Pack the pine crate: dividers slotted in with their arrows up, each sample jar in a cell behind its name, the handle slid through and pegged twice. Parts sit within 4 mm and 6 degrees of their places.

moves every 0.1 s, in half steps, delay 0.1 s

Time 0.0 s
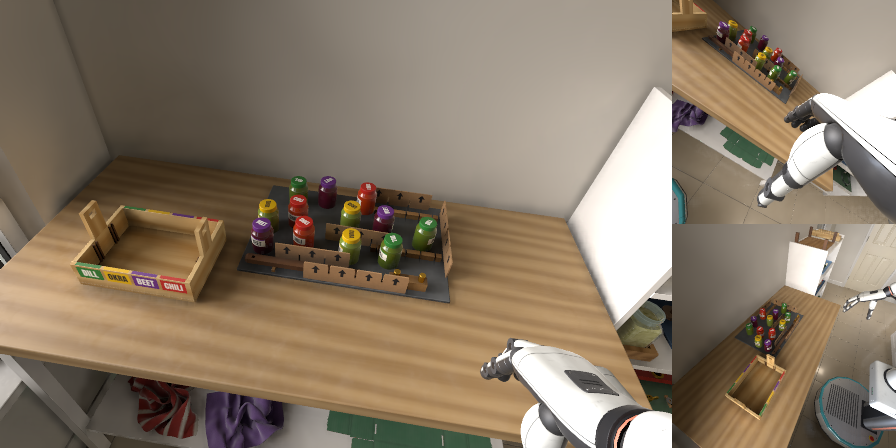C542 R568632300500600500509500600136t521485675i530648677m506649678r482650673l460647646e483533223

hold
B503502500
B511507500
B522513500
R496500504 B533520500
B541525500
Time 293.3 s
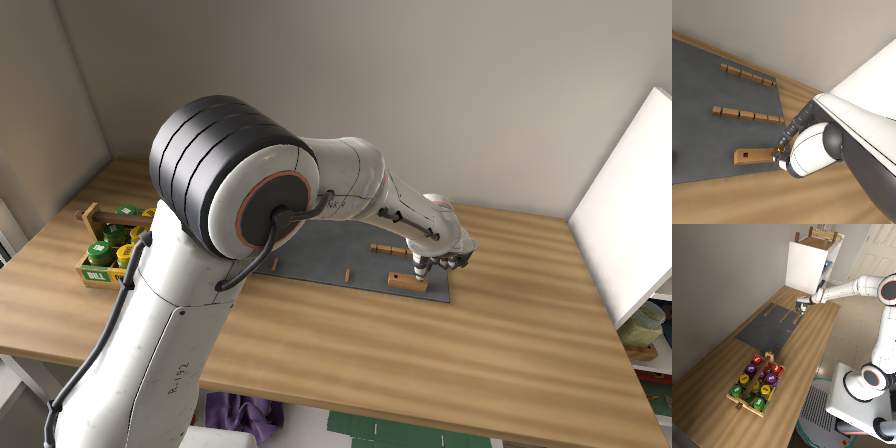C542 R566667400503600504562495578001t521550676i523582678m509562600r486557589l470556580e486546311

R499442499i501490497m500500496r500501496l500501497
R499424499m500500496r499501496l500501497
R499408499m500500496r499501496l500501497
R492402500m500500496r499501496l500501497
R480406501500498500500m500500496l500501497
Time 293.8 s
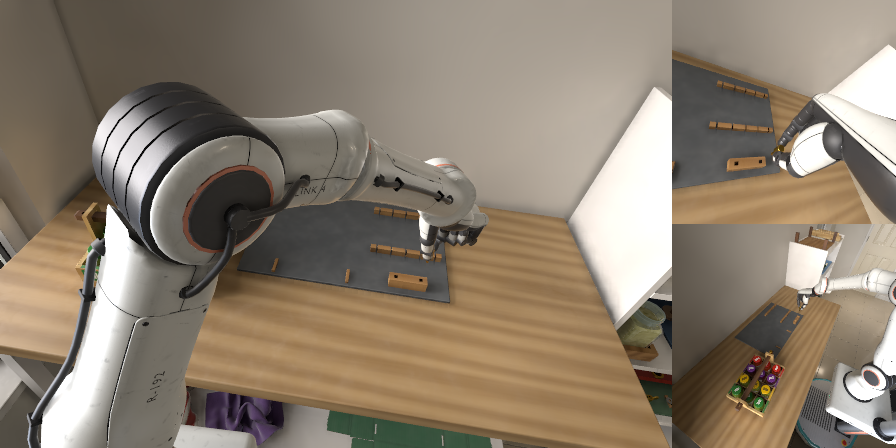C542 R566648400503600504562495578001t521550676i522582678m509562593r486558583l469558575e480541306

R455418504500494500500m500501497r500502498
R428438506499492501500
R404462509499492501500
R393482509499490501500m500501499r499502499
R386494511499488501500
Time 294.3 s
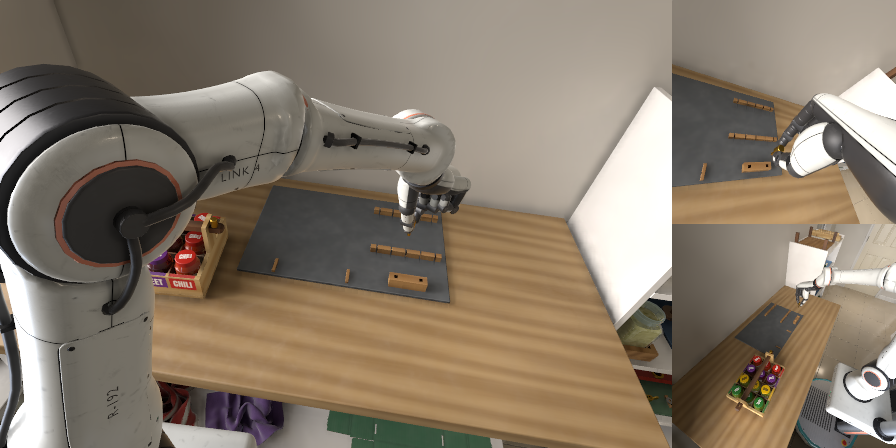C542 R549631401503600504557495582001t521550676i522582678m509563590r486560580l469559572e468536297

R386496511499490501500
R386498511500490503500
R389496511500488503500
R389496511500488503500
R386496511500488503500
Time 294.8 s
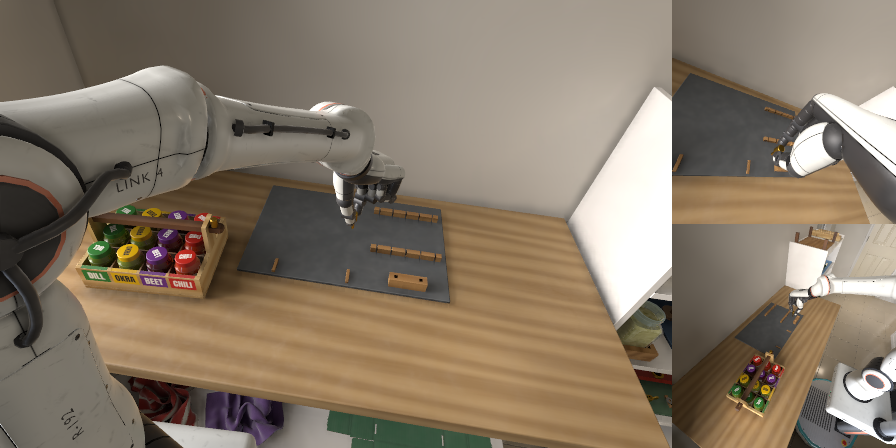C542 R519630404503600505549494587002t521550676i522582678m510564589r485561580l469559572e456534287

R386498511499490504500
R386498511497490503500
R386498511499488501500
R386496511500488503500
R387498509499488504500
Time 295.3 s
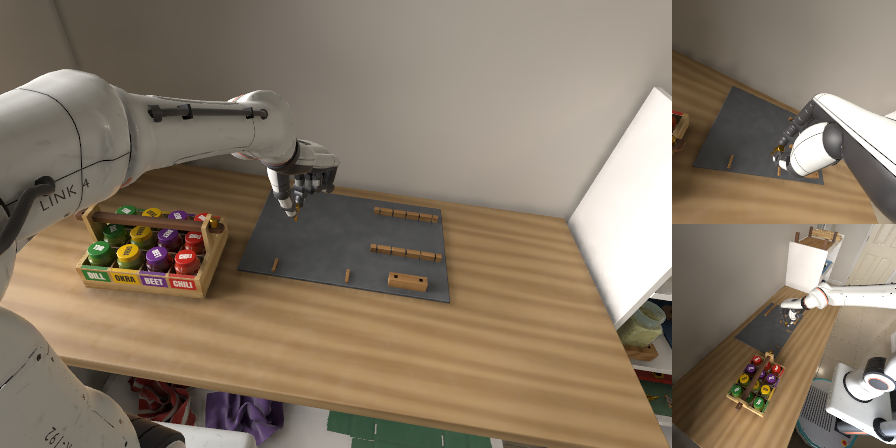C542 R488630406503600504540495591002t521550676i522582678m510564589r485561580l469559572e452533278

R389496511500488503500
R387498512500490503500
R386498511500490503500
R386498511499488504500
R387498509499488504500
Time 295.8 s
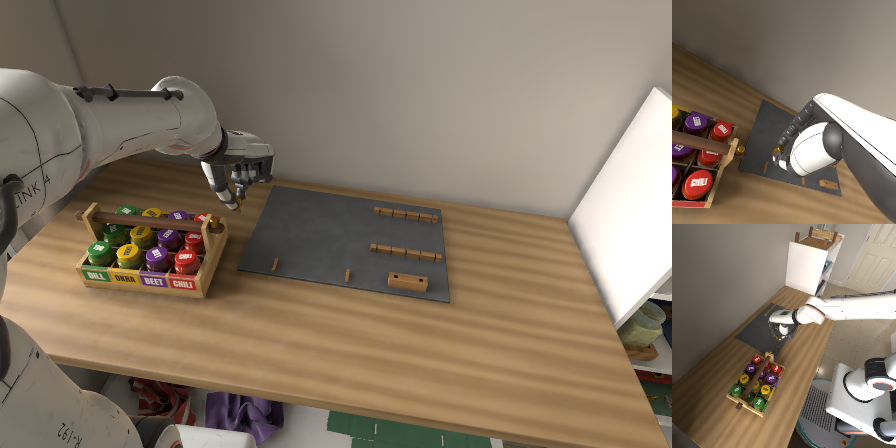C542 R457629409503600505532495595002t521550676i522582678m510564589r485561580l469559572e453534275

R389498511500488503500
R386496511500488503500
R389496511499488504500
R389498511499488504500
R389498511500488503500
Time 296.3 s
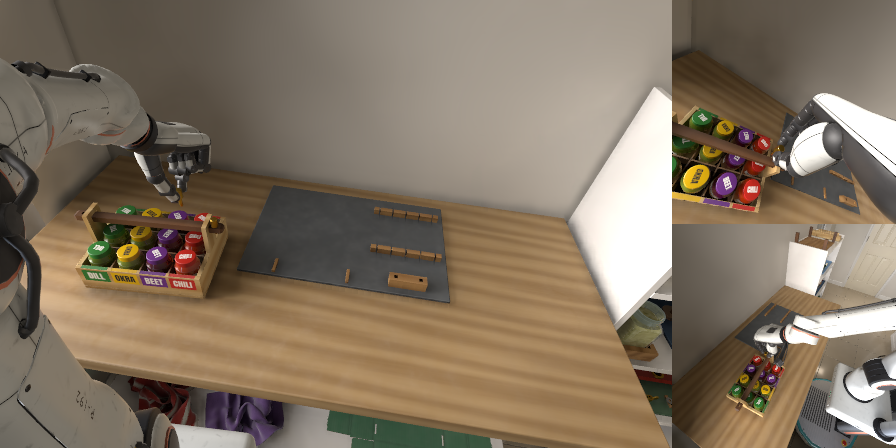C542 R427628411502600504522495597002t521550676i522582678m510564589r485561580l469559572e453533280

R389498511500490503500
R390496509500490503500
R390496509500488503500
R390500509500488503500
R393508509500490503500
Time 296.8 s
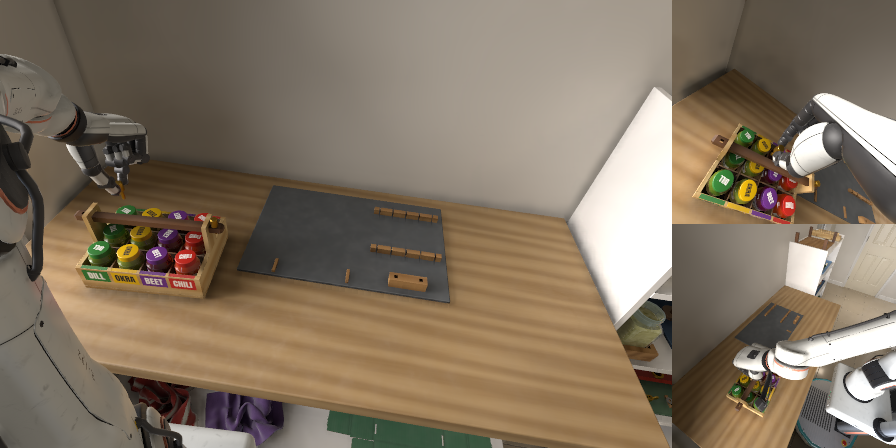C542 R396627413501600504512495599002t521550676i522582678m510564589r485561580l469559572e447534291

R401524509500492503500
R414540507500494503500
R441546505500496503500
R465540503
R486522500502498504500
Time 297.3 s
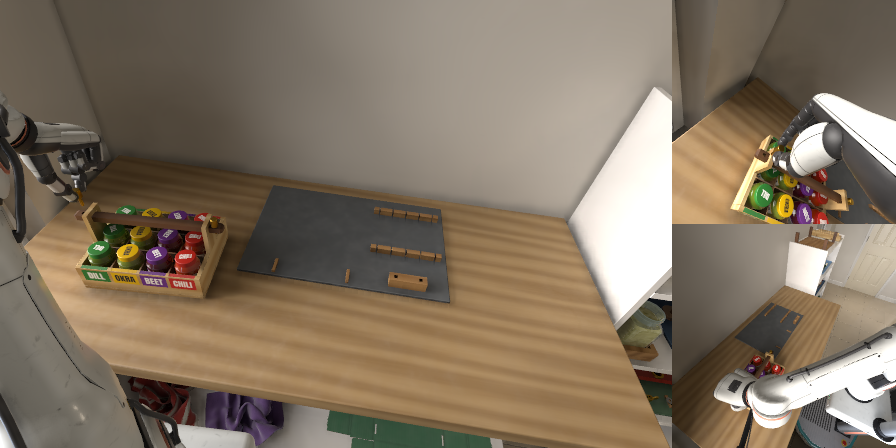C542 R373636415501600504507496600002t521550676i522582678m510564589r485561580l469559572e436538302

hold
hold
hold
hold
R504498498
hold
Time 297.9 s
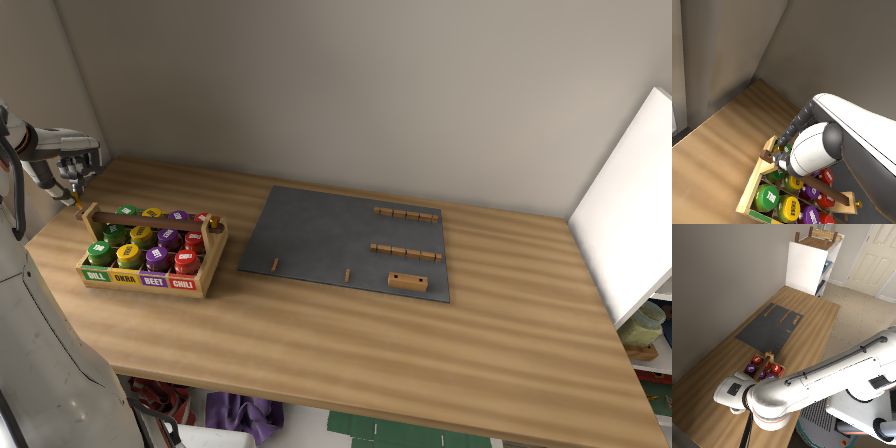C542 R372638415499600504507496600002t521550676i522582678m510564589r485561580l469559572e435538303

R504498498
hold
hold
hold
R503502497501500499500
R503506497503500500500
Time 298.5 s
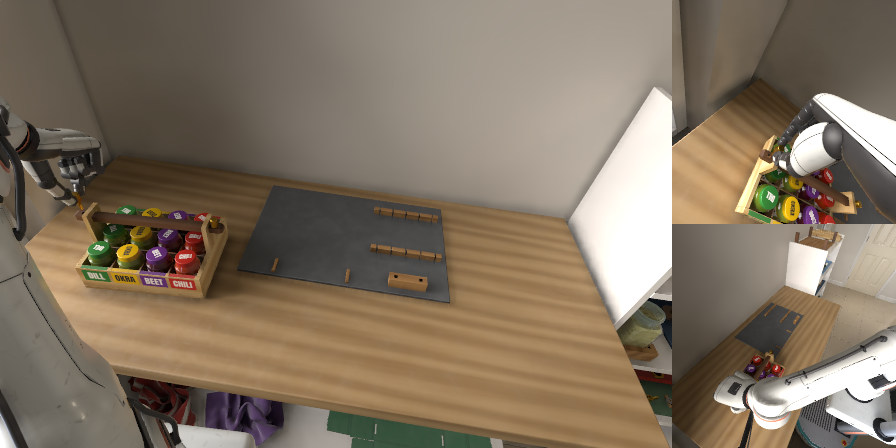C542 R373638415499600504507496600002t521550676i522582678m510564589r485561580l469559572e436538303

R503508497503500500500
R503506497503500500500
R503508497
R501508499
R501510499
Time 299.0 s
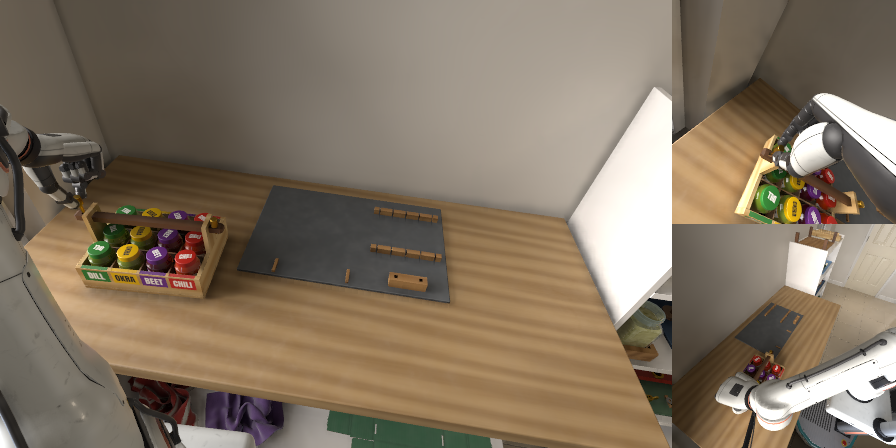C542 R373641415500600506506494600002t521550676i522582678m510564589r485561580l469559572e435538303

R501512499
R503516497
R503516497
R501518499
R501516499
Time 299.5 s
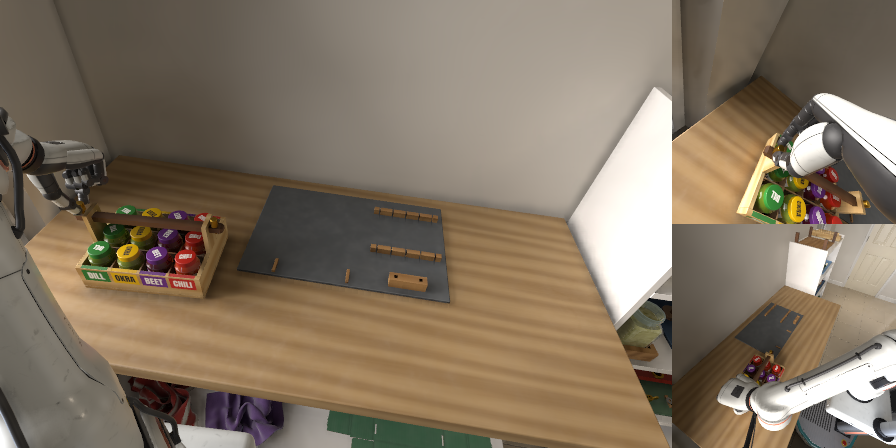C542 R373645415500600506506494600002t521550676i522582678m510564589r485561580l469559572e434539305

R501508499
hold
hold
Rt500508498i501492498
Rt500503499i500497499
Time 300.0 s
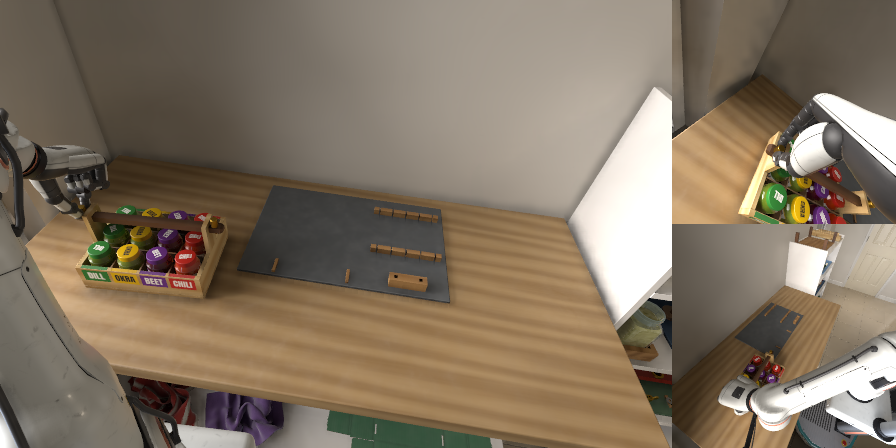C542 R373647415500600506506494600002t521550676i522582678m510564589r485561580l469559572e434539305

Rt500499500i500501500
Rt500499500
Rt500498500i500502500
Rt500498500i499502500
Rt500494500i499506500m500499502r500499502l500499502
Rt500489500i499511500m500501505r500500505l500500504
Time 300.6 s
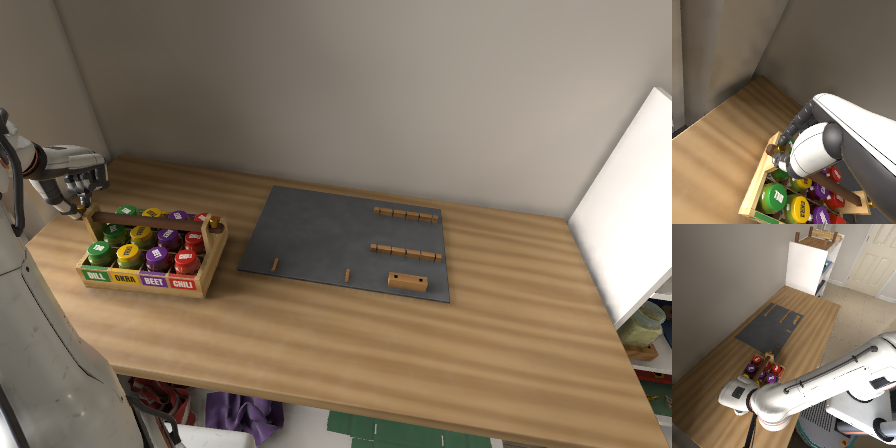C542 R373647415500600506506494600006t521547676i522585678m510564589r485561580l469559572e434539305

Rt500485500i499515500m499500507r500498505l500499505
Rt500483500i500517500m500496508r501495506l501497508
Rt500483500i500517500m500498509r501497506
Rt500489500m500499507r500498505l501500503
Rm499501505l501500502
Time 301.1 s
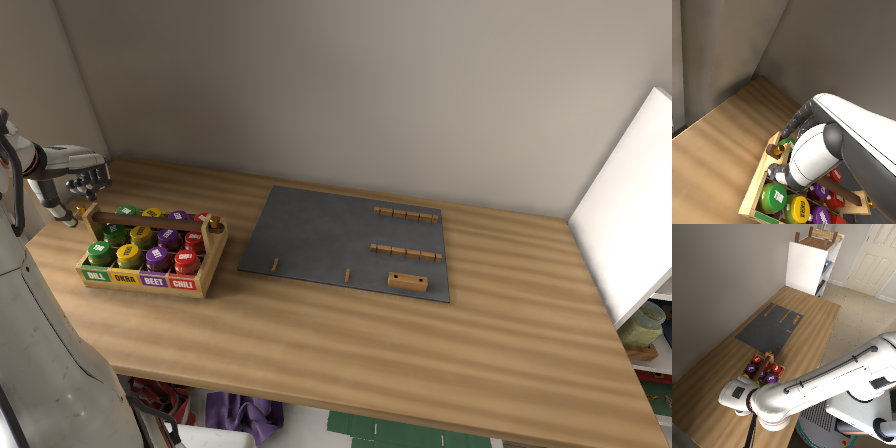C542 R373647415500600506506494600041t521523676i521610678m509562602r486556589l469556582e434539305

Rr500500503l501500502
hold
Rm500500501r500501502l500499501
R504496498
R504480498
R504462496
R511450477
